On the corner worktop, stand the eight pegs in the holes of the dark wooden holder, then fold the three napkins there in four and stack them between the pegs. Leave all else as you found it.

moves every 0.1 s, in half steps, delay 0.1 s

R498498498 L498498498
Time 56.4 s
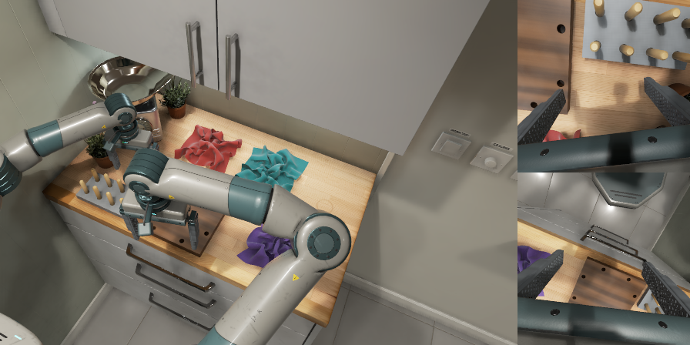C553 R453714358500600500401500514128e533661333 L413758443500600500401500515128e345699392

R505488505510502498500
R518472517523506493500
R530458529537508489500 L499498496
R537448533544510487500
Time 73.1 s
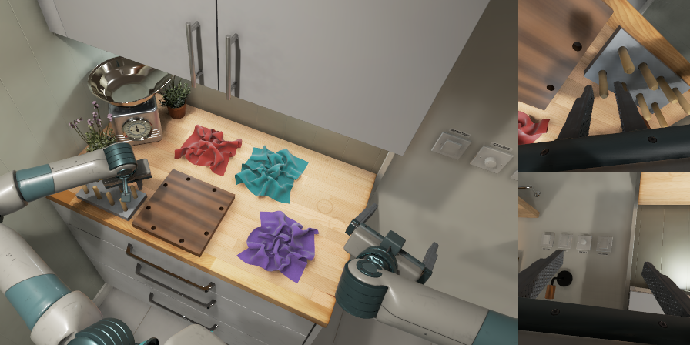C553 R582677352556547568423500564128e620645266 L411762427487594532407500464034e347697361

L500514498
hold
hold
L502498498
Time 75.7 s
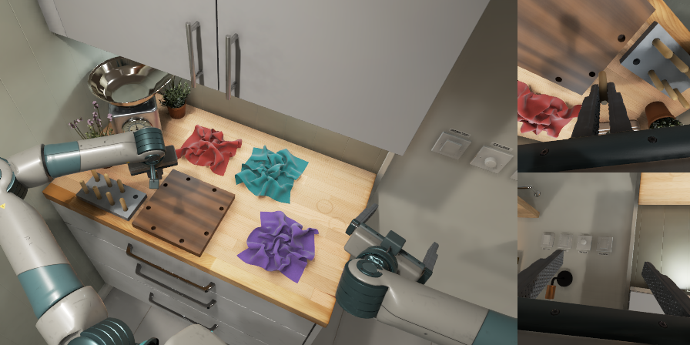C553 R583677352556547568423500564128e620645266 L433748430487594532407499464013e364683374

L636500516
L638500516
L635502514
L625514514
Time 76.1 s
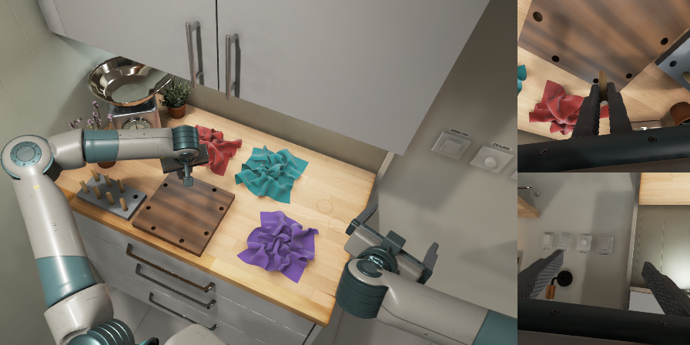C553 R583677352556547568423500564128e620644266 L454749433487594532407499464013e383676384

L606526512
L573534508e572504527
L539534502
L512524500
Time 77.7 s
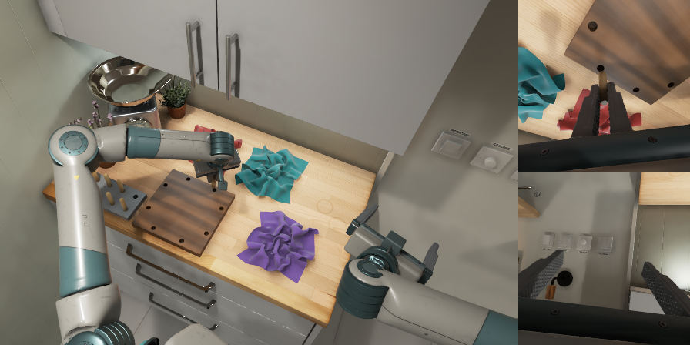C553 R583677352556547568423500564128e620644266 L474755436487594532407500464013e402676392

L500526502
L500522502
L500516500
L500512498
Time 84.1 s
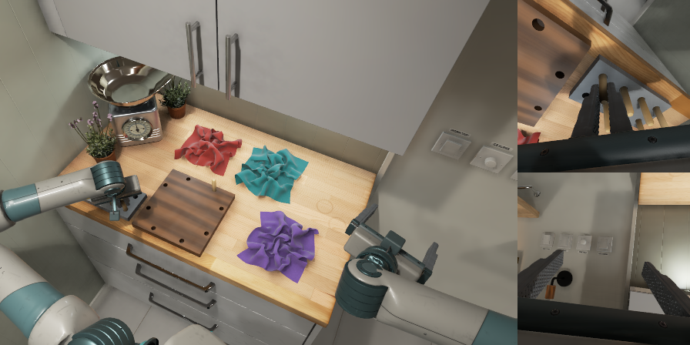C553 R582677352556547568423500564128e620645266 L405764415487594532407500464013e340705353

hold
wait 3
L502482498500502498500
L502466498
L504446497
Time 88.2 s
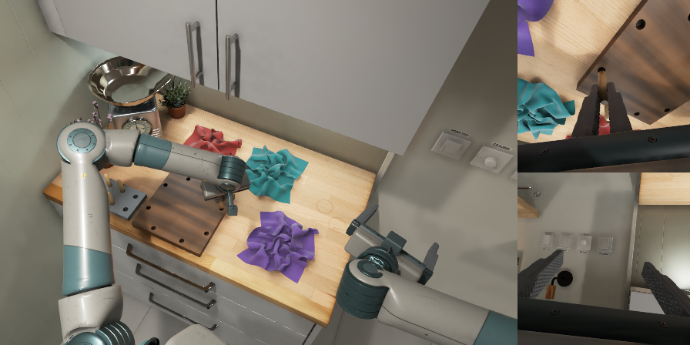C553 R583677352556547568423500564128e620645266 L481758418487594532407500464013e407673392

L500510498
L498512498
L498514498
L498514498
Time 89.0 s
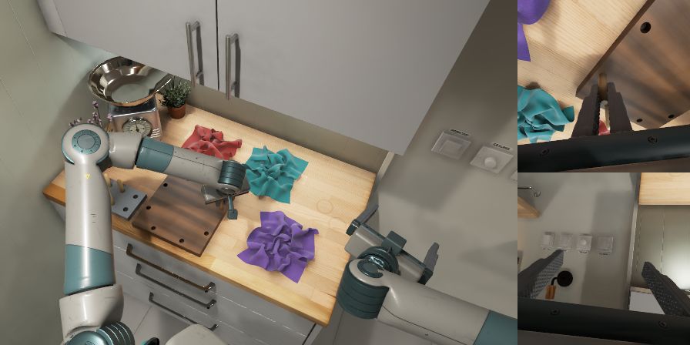C553 R583677352556547568423500564128e620645266 L481763418488594532407500464013e408676393

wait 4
L498500498500500500522
hold
hold
hold
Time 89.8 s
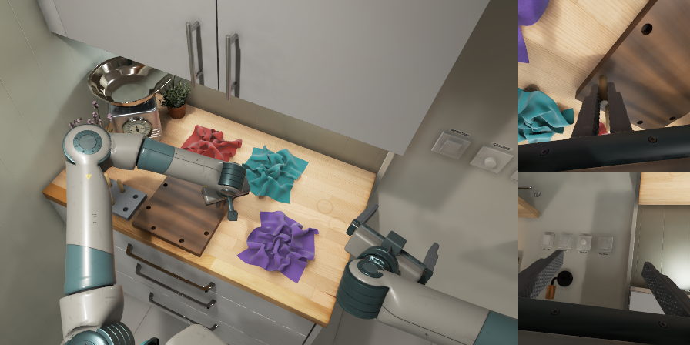C553 R583677352556547568423500564128e620645266 L481764418487594532407500464013e408677394

hold
hold
hold
L500496498
hold
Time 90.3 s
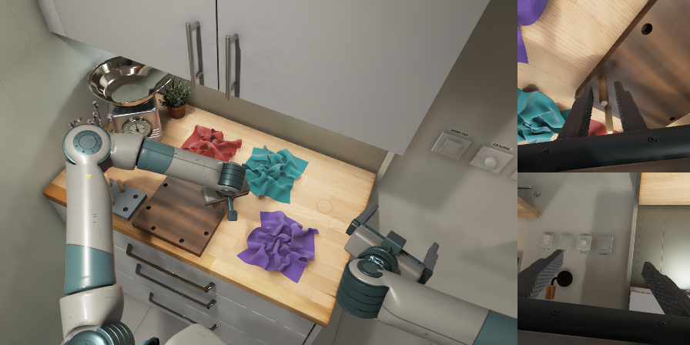C553 R583677352556547568423500564128e620645266 L481765418487594532407500464035e408677394

hold
L500498498
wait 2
L500478498
L498454498e496474491
L492422500e484458481
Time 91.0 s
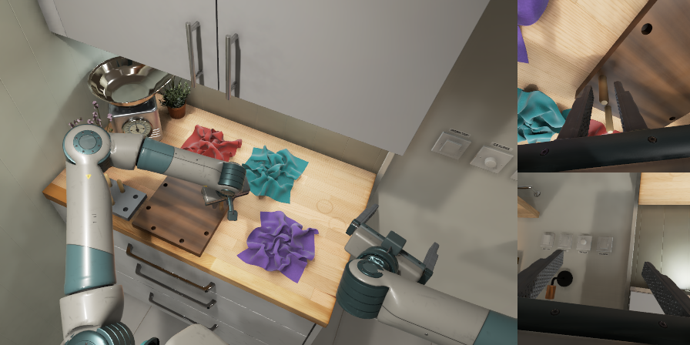C553 R583677352556547568423500564128e620645266 L481764418487594532407500464035e408677393

L476404501
L442414507
L407434512
L375462518
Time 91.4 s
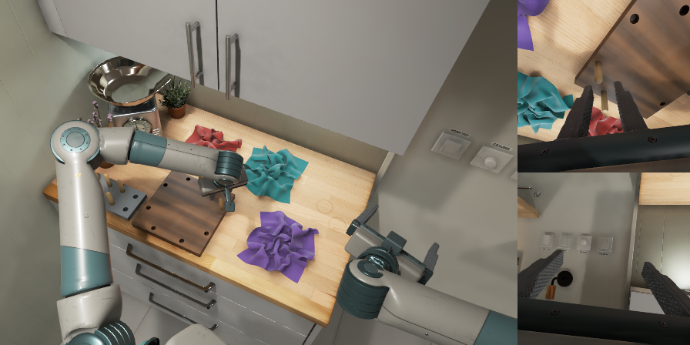C553 R583677352556547568423500564128e620644266 L478751418488594532407500464035e404670390

L361482521e371524456
L356494522e372534452
L356498522e375540447
L355498520e379548444
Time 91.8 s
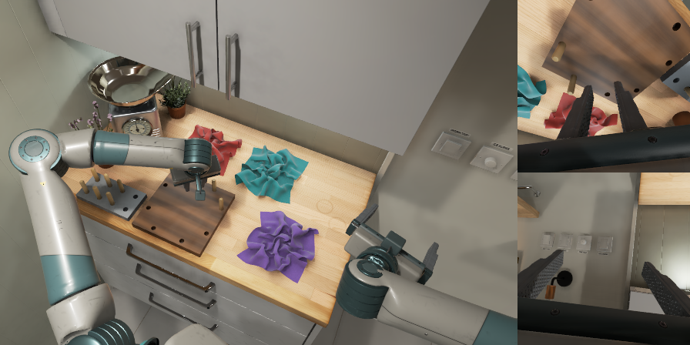C553 R583677352556547568423500564128e620645266 L458747422488594532407500464035e384673383

L357498520e384554441
L355498520e392556438
L355500520e399558434
L356500522
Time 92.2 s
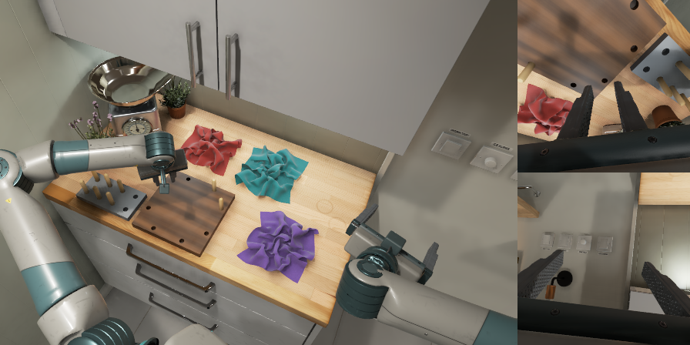C553 R583677352556547568423500564128e620644266 L436747426488594532407500464035e364681374

L357500520
L363506519
L375514516
L403536513
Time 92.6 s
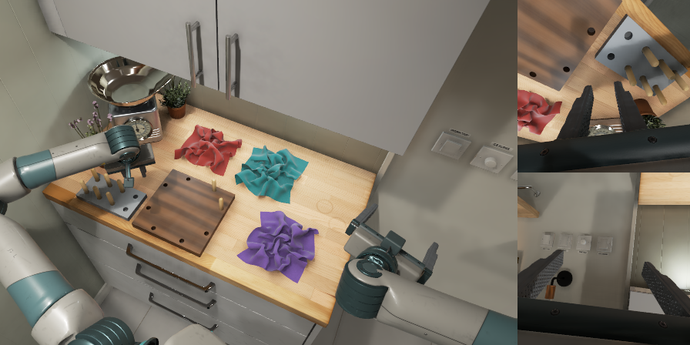C553 R582677352556547568423500564128e620645266 L413747430488594532407501464035e349692363

L436556508
L466566505
L486566501
L495560497500500500500
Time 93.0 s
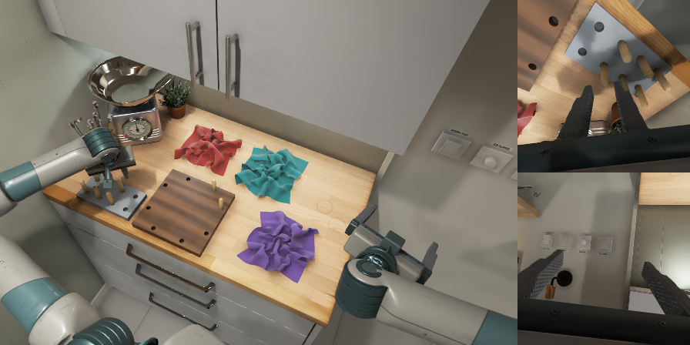C553 R582677352556547568423500564128e620645266 L400755432488594532407500464035e343700357

L499550496
L501534496
hold
hold
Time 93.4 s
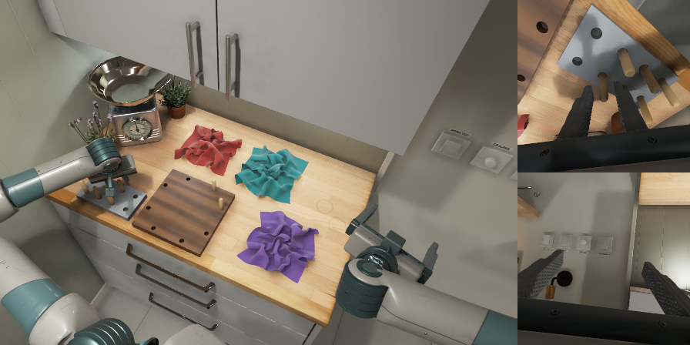C553 R582677352556547568423500564128e620645266 L399764432488594532407500464035e342703356

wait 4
L502496498
hold
hold
L504494497500498500465
hold
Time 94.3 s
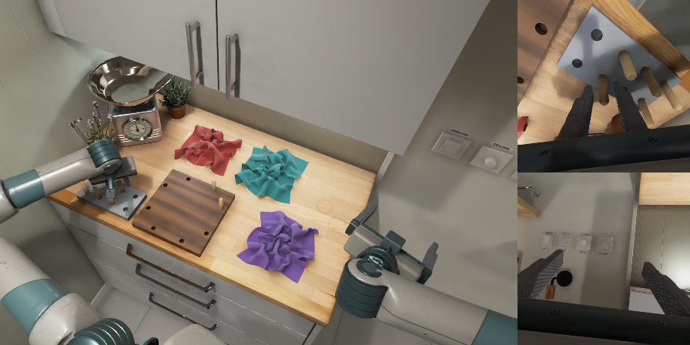C553 R582677352556547568423500564128e620645266 L399765432488594532407500464035e342703356

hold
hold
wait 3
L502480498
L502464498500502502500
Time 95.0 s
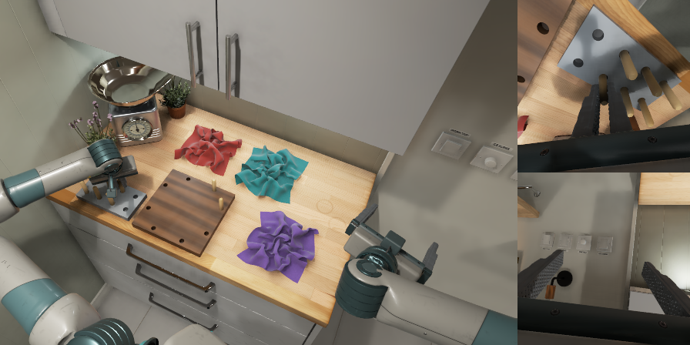C553 R582677352556547568423500564128e620645266 L400764432488594532407500463013e342703356

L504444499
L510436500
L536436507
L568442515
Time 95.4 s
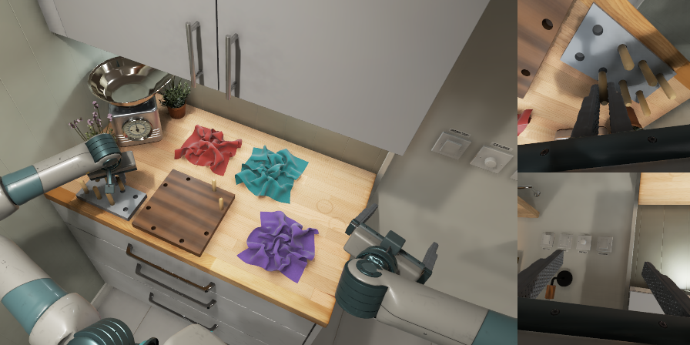C553 R582677352556547568423500564128e620645266 L400758432488594532407500464014e343701357

L601460525
L624476531
L635490533e600434584
L639496534
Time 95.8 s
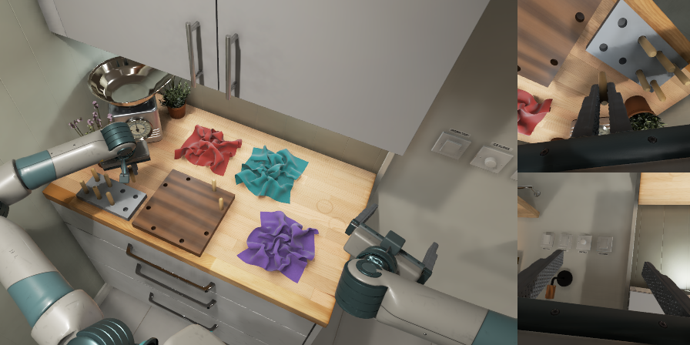C553 R582677352556547568423500564128e620645266 L413751436487594532407499464013e352693366

L639498534
L639498532
L632500531
L620506529
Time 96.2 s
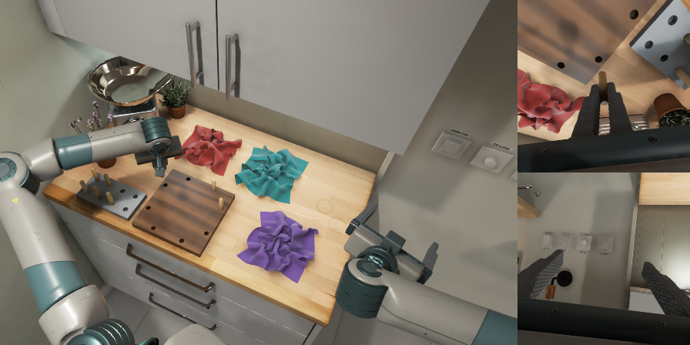C553 R583677352556547568423500564128e620644266 L435750441486594531407499464013e369684379

L588520521
L553532512e550500527
L523530504
hold
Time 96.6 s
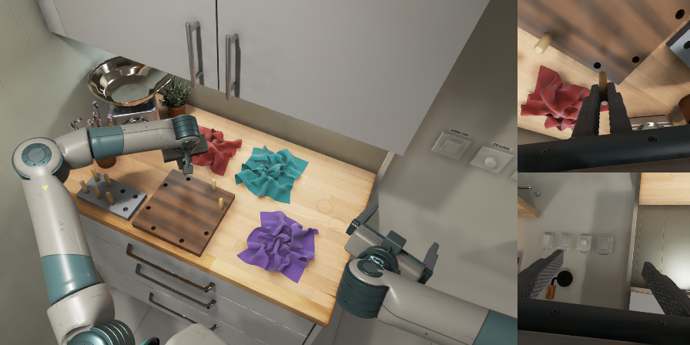C553 R583677352556547568423500564128e620644266 L451753445487594531407499464013e383682386

hold
hold
hold
hold
hold
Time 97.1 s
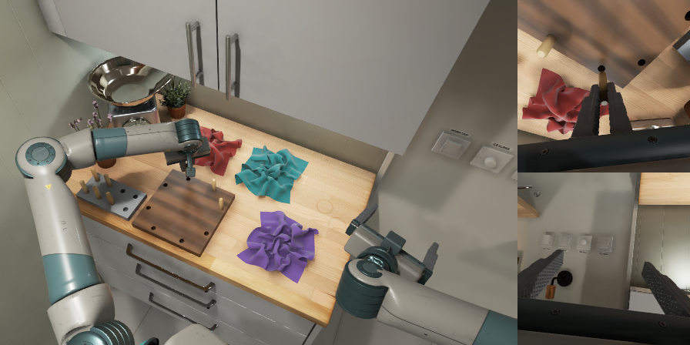C553 R583677352556547568423500564128e620644266 L452756446487594532407499464013e384682387

hold
hold
L500498498
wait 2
L500510498
L500520498502500498500
L500524498
L500520498
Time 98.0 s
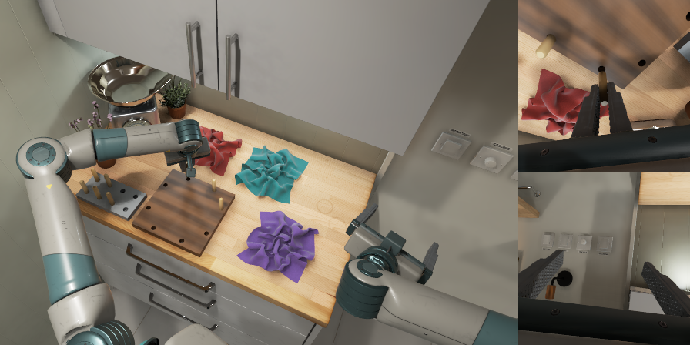C553 R583677352556547568423500564128e620644266 L451757446487594532407500464013e384683387

L500514498
L502512498500500500500
L502512498
L502512498
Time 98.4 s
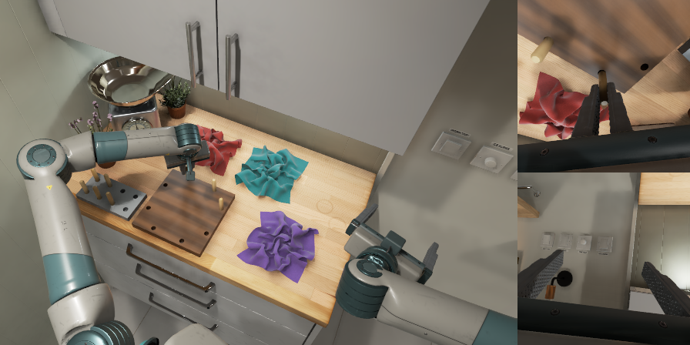C553 R583677352556547568423500564128e620644266 L451760446488594532407501464013e383684387

L500512498
L500514498
L500514498
L500514498
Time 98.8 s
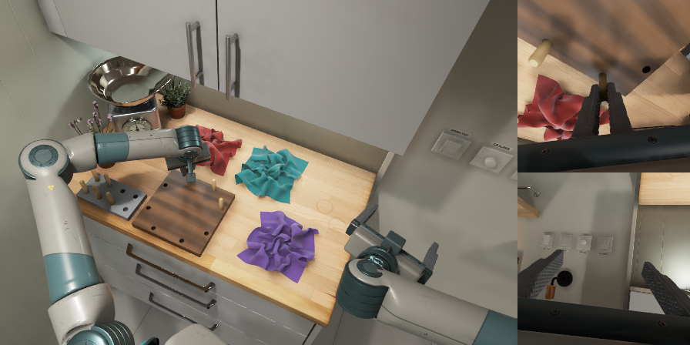C553 R583677352556547568423500564128e620644266 L451762446488594532407500464013e384685388

hold
hold
hold
hold
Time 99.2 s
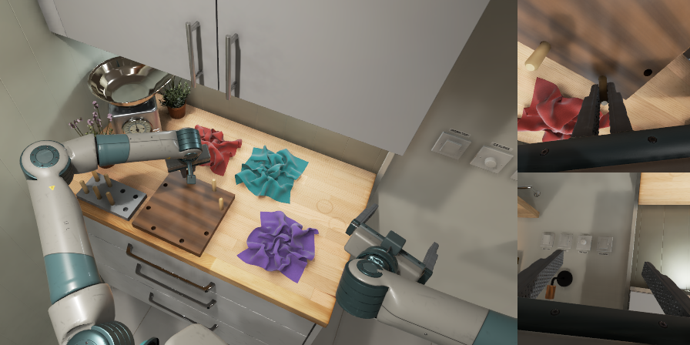C553 R583677352556547568423500564128e620644266 L451764446488594532407500464013e384686388

L500498498500500500522
hold
hold
hold
hold
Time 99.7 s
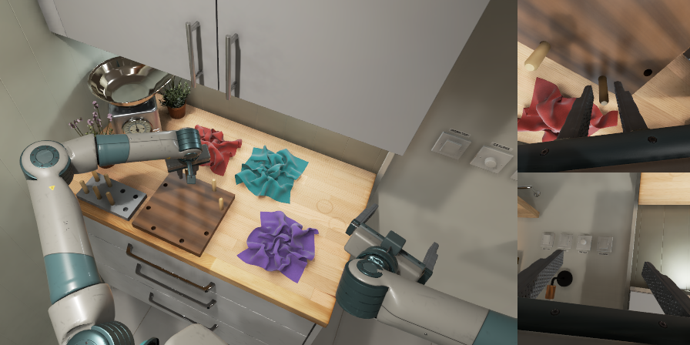C553 R583677352556547568423500564128e620644266 L451765446488594532407500464035e384686388

hold
L501478496
L499458496
L497428494
L486410491
L459412478e466470472
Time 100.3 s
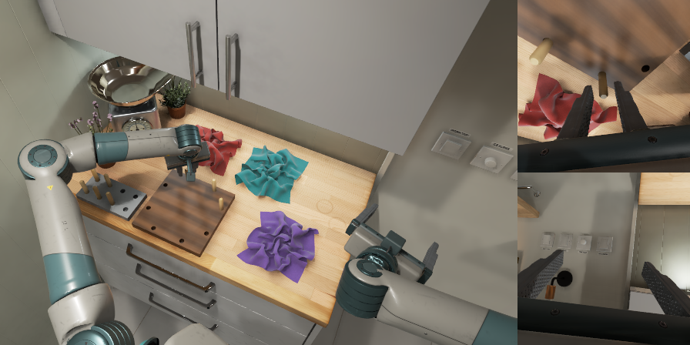C553 R583677352556547568423500564128e620644266 L451760446488594532407500464035e383685387

L428428463e437482457
L399456451e412498444
L385476443e400520438
L378490440
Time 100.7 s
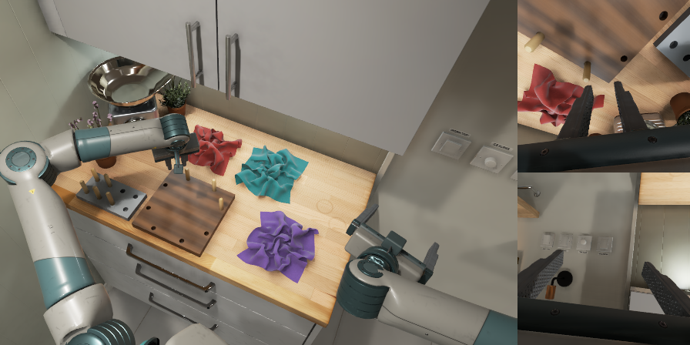C553 R583677352556547568423500564128e620644266 L443748442488594532407501464035e374681381

L378496440
L376498441
L378498440
L378498438
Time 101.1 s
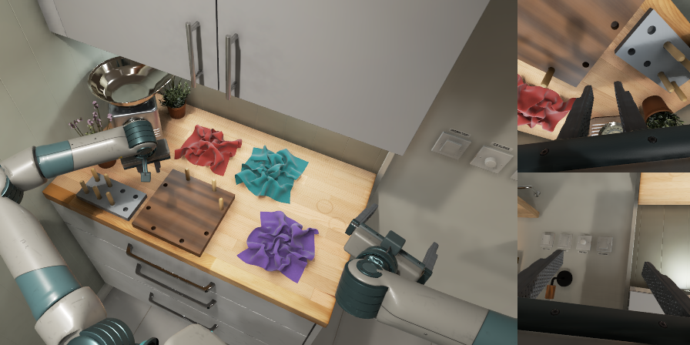C553 R582677352556547568423500564128e620645266 L423747433489594532407501464035e357688369

L380500440
L389510444
L403524450
L430544463
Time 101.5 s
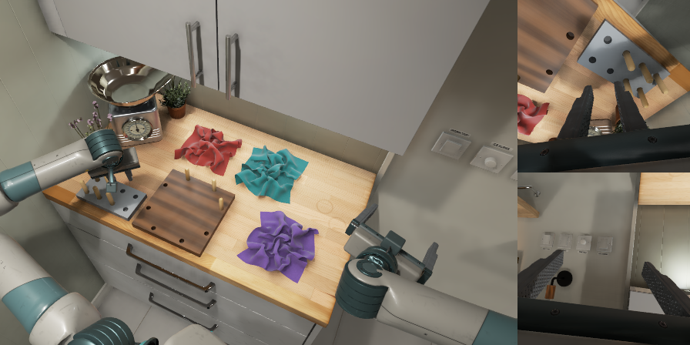C553 R582677352556547568423500564128e620645266 L404747424489594532407501464035e342700356

L455558476
L477564486
L491560494500498502500
L497554496
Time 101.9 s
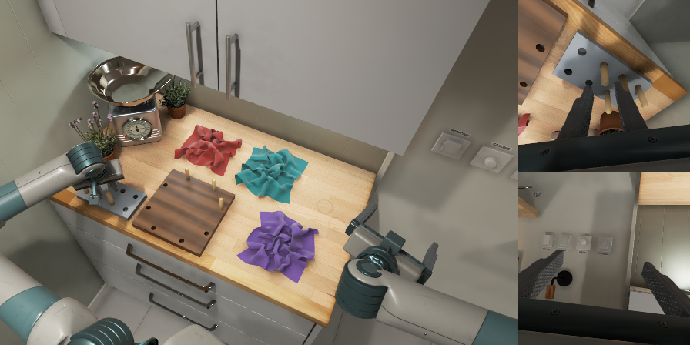C553 R582677352556547568423500564128e620645266 L394755420488594532407501464035e336709347

L501546496
L501532496
hold
hold
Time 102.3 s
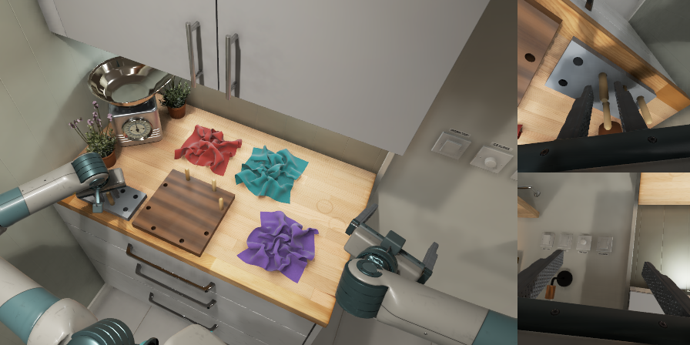C553 R583677352556547568423500564128e620645266 L394763419487594532407500463035e336711346

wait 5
L502496498
hold
hold
L502498500500500500465
hold
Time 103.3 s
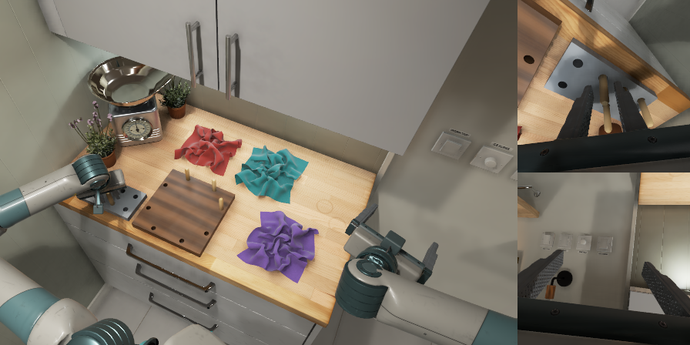C553 R582677352556547568423500564128e620645266 L394764419488594532407500463035e336711346

L500498500498502500500
hold
hold
hold
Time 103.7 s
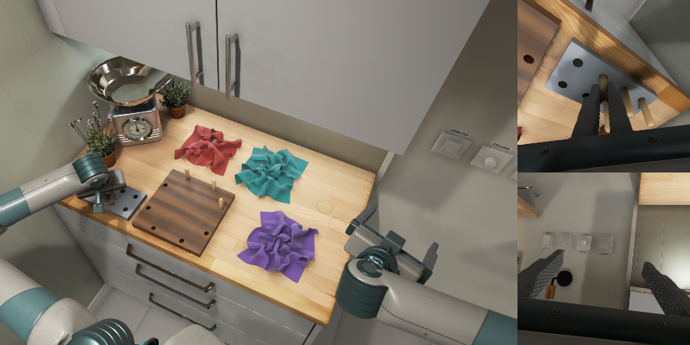C553 R582677352556547568423500564128e620645266 L394764420488594531407500464013e336710347

L502498498
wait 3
L502482498502500500500
L502466498
L502448498
L507440495
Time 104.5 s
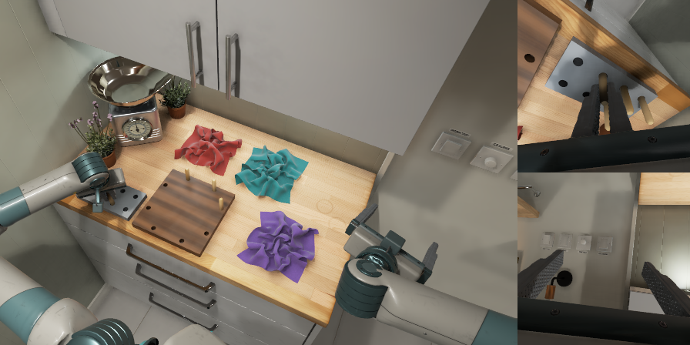C553 R582677352556547568423500564128e620645266 L394763420488594532407500464013e336710347

L528436488
L555438481e525454536
L588456470
L611474464
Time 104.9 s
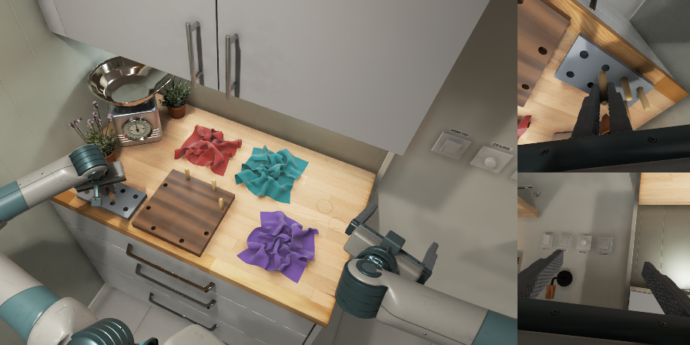C553 R582677352556547568423500564128e620645266 L397753419488594532407500464013e338707349

L624488459500498500500
L628496457
L630498456e578424576
L630498456e588422576
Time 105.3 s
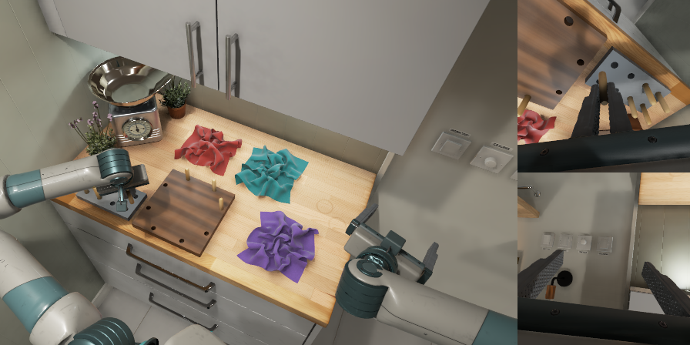C553 R583677352556547568423500564128e620645266 L415750413487594533407500463013e346696360

L630498456e599422576
L630498456e609430576
L630498456e616432573
L630498456e626436569
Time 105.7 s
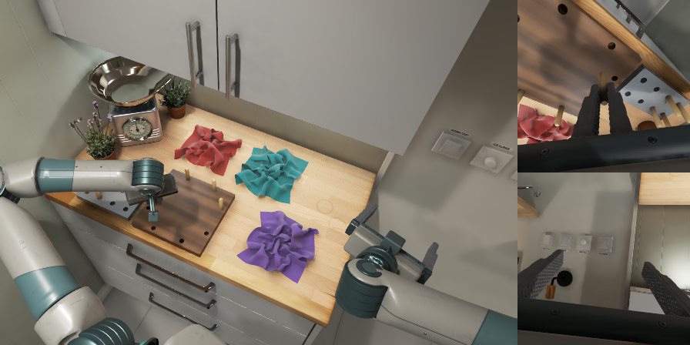C553 R583677352556547568423500564128e620644266 L436750407487594532407500463013e361684372

L632498456e633440564
L630500456e638448559
L622504458e632458551
L607508465e620470542
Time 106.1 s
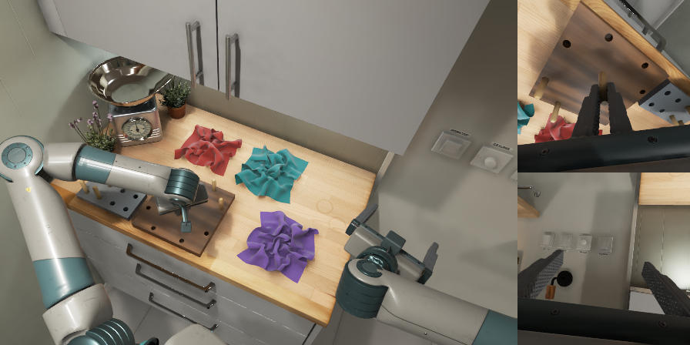C553 R583677352556547568423500564128e620645266 L456750400487594532407500463013e382674382

L576522473
L546532483
L520528490
L505518495
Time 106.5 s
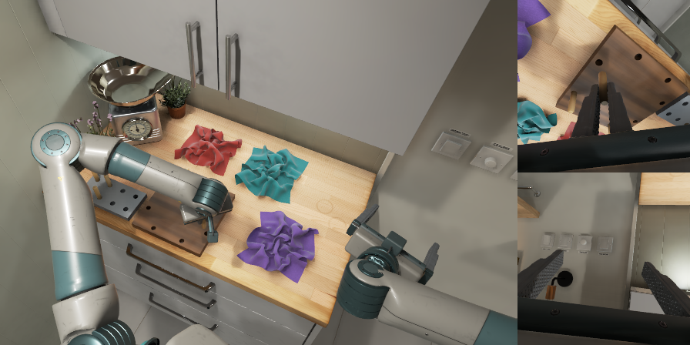C553 R583677352556547568423500564128e620644266 L471753396487594532407500463013e398670388

hold
hold
hold
hold
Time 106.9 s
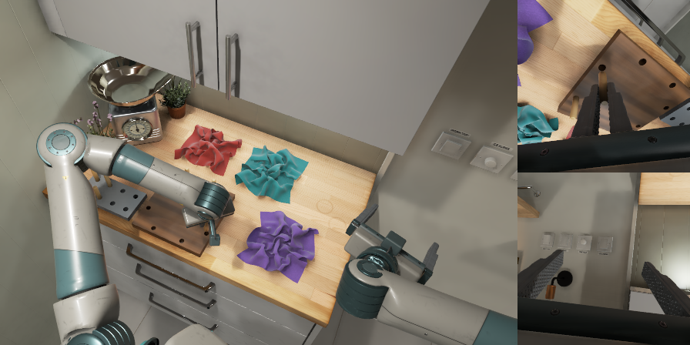C553 R583677352556547568423500564128e620644266 L471756395488594532407500463013e399671389

hold
hold
L498500498
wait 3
L499508496500502500500
L499518494
L499522494
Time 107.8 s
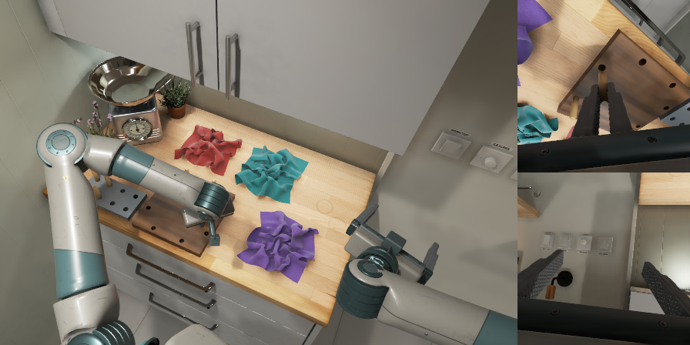C553 R583677352556547568423500564128e620645266 L471756395488594532407500463013e399672389

L499520496
L500514498
L500512498
L500512498
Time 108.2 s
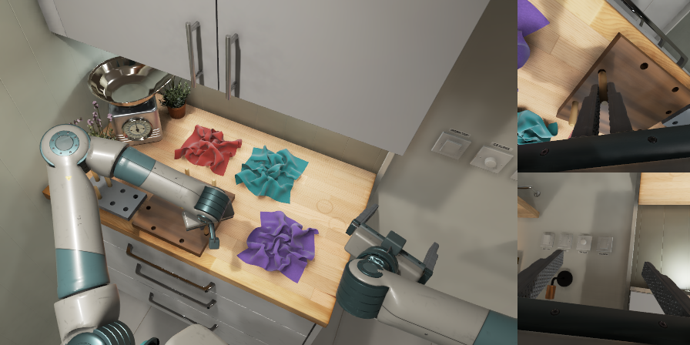C553 R583677352556547568423500564128e620645266 L471760395488594532407500464013e399674390

L500514498
L500516498
L500516498
L500514498
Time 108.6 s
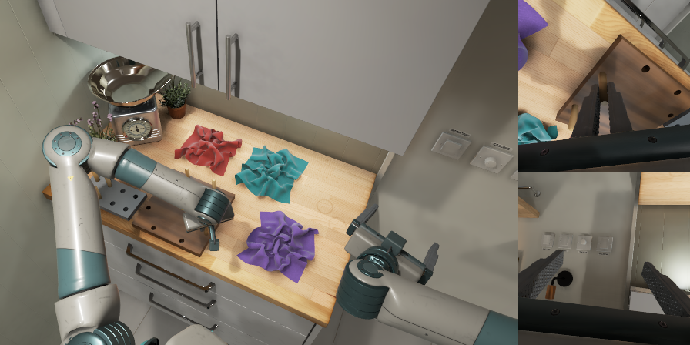C553 R583677352556547568423500564128e620645266 L471762395488594532407500464013e400675391

L500512498
L500508498
hold
hold
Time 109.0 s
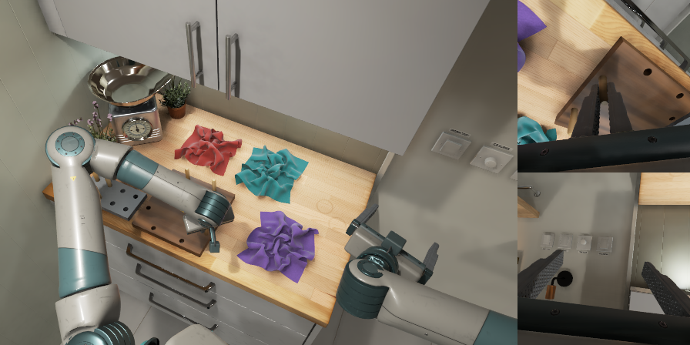C553 R583677352556547568423500564128e620645266 L471764395488594532407500464013e400677391

L500500498500500500522
L500498498
hold
hold
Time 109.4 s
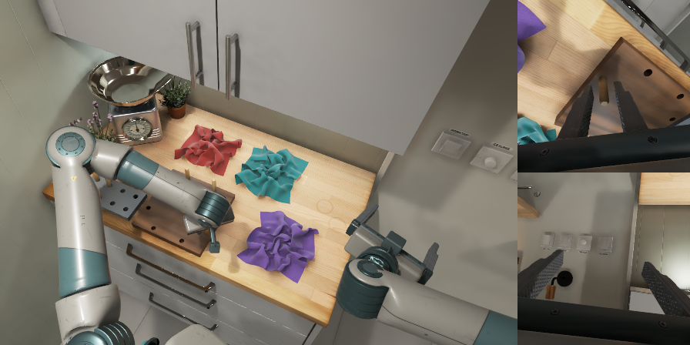C553 R583677352556547568423500564128e620645266 L471764395488594532407500464035e401677392

hold
hold
L498478498e499486494
L498456498e493472487
L492424502e479460478
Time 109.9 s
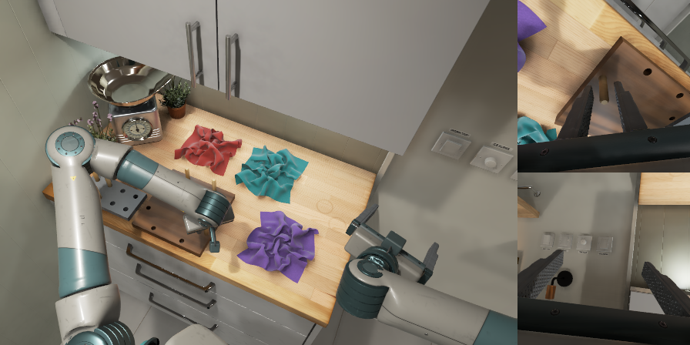C553 R583677352556547568423500564128e620644266 L471763395488594532407500464035e400676391

L479406506e463458468
L449412522e429474461
L416434539e397498455
L388462553
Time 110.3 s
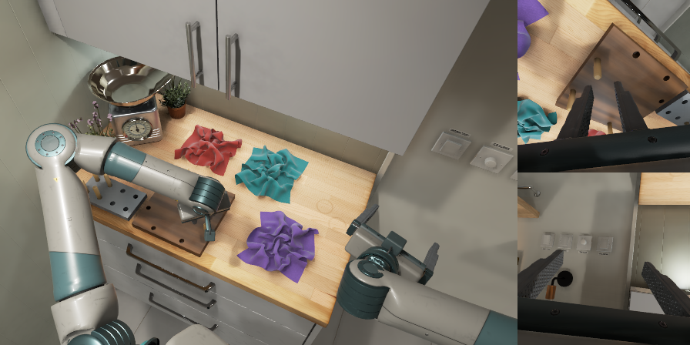C553 R583677351556547568423500564128e620644266 L467750397488594532407500464035e395670387

L375482559
L370492562
L370498562e383560444
L370498562e392560440
